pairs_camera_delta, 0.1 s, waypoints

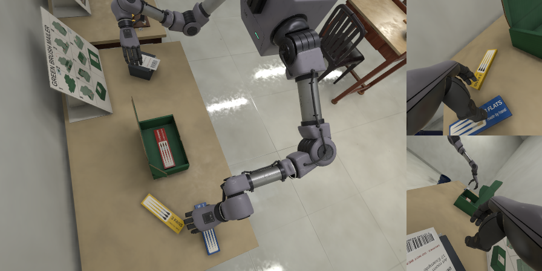R -311 -358 966, -4 67 74, 36 70 -61, 34, tips 15 22 124, 23 71 125, 5 72 125, -13 72 121, -33 72 109. L -18 311 802, -16 38 91, 94 -22 26, 71, tips 15 -4 124, 24 -90 125, 5 -90 125, -15 -90 122, -37 -90 109. Base. Camera 1718, 17 -39 -91

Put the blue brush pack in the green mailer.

R: position x=+0 y=+0 z=+0 rotation rx=+0.1 ry=-0.2 rz=-0.5 grip=-1 thumb thumb_x=+0 thumb_y=+0 thumb_z=+0 index index_x=+0 index_y=+0 index_z=+0 middle middle_x=+0 middle_y=-1 middle_z=+0 ring ring_x=+0 ring_y=-1 ring_z=+0 little little_x=+1 little_y=-1 little_z=+0 | L: position x=+43 y=+54 z=+7 rotation rx=-0.4 ry=+0.2 rz=+0.3 grip=-1 thumb thumb_x=+0 thumb_y=+0 thumb_z=+0 index index_x=+0 index_y=+0 index_z=+0 middle middle_x=+0 middle_y=+1 middle_z=+0 ring ring_x=+0 ring_y=+0 ring_z=+0 little little_x=+0 little_y=+0 little_z=+0 | base forward=+0 left=+0 turn_left=+0.0
